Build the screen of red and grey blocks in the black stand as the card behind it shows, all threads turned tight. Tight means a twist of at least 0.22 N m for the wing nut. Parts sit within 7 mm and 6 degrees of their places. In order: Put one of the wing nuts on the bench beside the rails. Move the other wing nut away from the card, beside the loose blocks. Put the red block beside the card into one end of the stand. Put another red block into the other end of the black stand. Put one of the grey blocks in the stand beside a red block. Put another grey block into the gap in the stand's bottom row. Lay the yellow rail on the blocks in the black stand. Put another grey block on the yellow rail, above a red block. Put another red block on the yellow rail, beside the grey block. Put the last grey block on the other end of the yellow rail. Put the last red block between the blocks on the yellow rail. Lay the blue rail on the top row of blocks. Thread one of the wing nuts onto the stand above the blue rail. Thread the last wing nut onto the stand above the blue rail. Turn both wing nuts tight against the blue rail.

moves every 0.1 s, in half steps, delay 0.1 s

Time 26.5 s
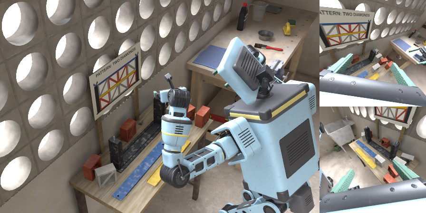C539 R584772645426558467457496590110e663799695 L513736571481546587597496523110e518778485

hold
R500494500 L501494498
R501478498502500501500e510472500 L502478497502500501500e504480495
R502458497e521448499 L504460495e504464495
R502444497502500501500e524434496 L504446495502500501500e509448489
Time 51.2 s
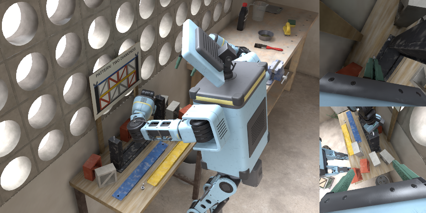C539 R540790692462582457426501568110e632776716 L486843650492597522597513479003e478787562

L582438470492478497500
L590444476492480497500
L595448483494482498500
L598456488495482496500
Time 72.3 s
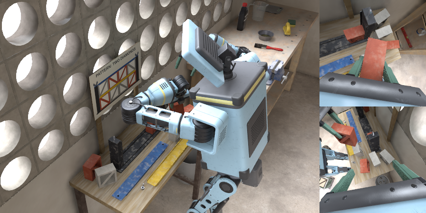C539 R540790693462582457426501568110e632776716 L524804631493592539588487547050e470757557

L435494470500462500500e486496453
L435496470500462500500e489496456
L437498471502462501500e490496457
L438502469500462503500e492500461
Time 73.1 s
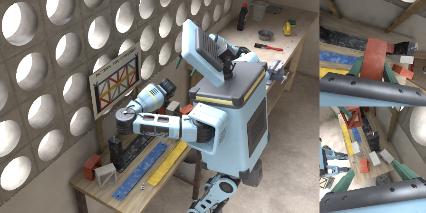C539 R540790693462582457426501568110e632776716 L496804618472592528547488587050e466757540

L447510471500462503500e498504476
L447512471498462503500e498506480
L447510474499462504500e501504483
L450514473499462504500e500506487
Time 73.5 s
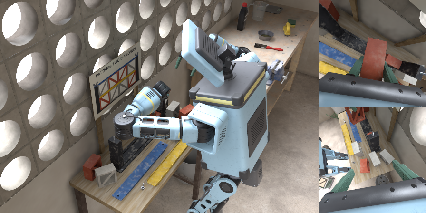C539 R540790693462582457426501568110e632776716 L484807612464591518521490597050e465759535

L455516473498462503500e500508490
L458520472498462503500e499512494
L457516474498462506500e501508496
L460520474496462505500e501510498
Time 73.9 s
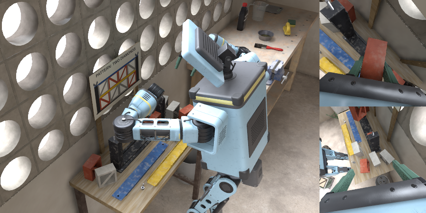C539 R540790693462582457426501568110e632776716 L475811607458591507495491599050e465760533

L463520476496462505500e502510501
L468526475495462504500e502514504
L473528476495462504500e501504508
L473526476495462504500e499492512
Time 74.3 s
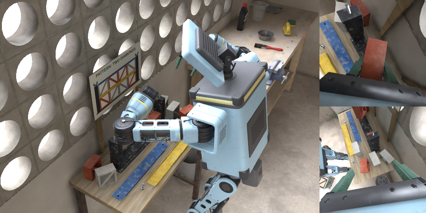C539 R540790693462582457426501568110e632776716 L466818601457589489464494593050e466763534

L474528478495462504500e499498512
L480530480495462504500e502512514
L485532481495464504500e503520515
L490538480493464502500e505524516
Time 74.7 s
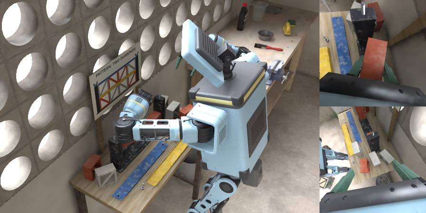C539 R540790693462582458426501568110e632776716 L461825596460588474439496579050e466765537

L493540479492462501500
L495540484490464503500
L497544485493468502500
L497544490496480502500
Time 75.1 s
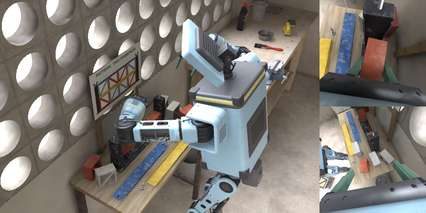C539 R540790693462582458426501568110e632776716 L459833592468586460421500562050e467770540

L498538496499492502500
L500526500
L502510501
L502500501498500499500
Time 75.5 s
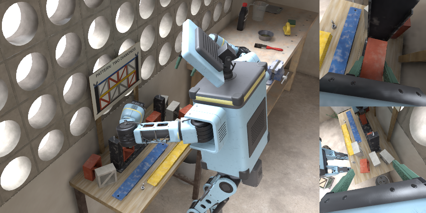C539 R540790693462582457426501568110e632776716 L458842591472585456416500554050e468775541

hold
hold
L502496501499500502500
hold
